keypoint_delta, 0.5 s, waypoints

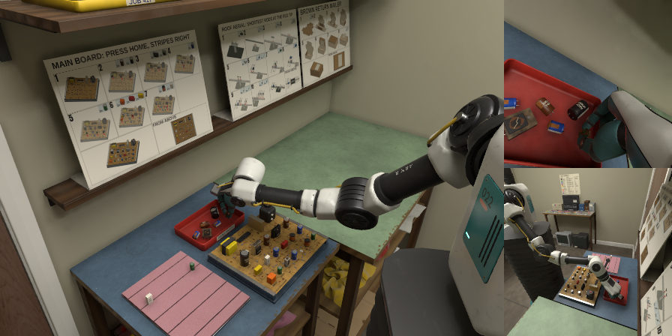R -76 735 944, 0 100 0, -59 0 81, 2, tips 15 34 124, 16 56 125, 7 45 63, -10 42 56, -22 42 51. Base. Camera 735, 0 52 86, 100 -1 0

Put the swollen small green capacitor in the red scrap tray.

R500491500505501491493501508t500494500i499508500m500499504r500498503l500499502 B500500500
